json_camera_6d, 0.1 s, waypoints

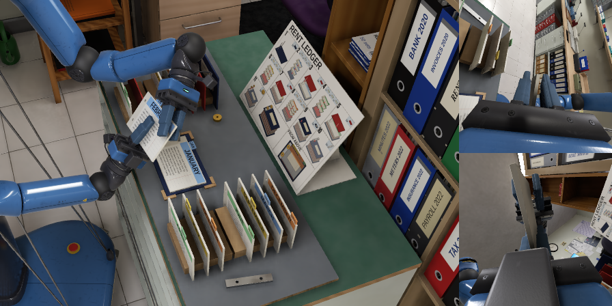R -190 -72 1459, 63 -71 -32, 69 32 65, 9. L -145 -46 1398, -22 95 -22, -68 -32 -66, 22. Base. Camera 1309, 5 -66 -75
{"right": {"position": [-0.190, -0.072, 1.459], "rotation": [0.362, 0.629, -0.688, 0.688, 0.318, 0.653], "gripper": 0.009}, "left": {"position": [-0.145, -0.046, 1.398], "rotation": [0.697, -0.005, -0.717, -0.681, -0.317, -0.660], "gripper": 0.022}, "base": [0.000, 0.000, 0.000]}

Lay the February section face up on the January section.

{"right": {"position": [-0.197, -0.065, 1.465], "rotation": [0.363, 0.635, -0.682, 0.683, 0.317, 0.658], "gripper": 0.000}, "left": {"position": [-0.138, -0.055, 1.398], "rotation": [0.689, -0.008, -0.725, -0.690, -0.313, -0.652], "gripper": 0.022}, "base": [0.000, 0.000, -0.001]}
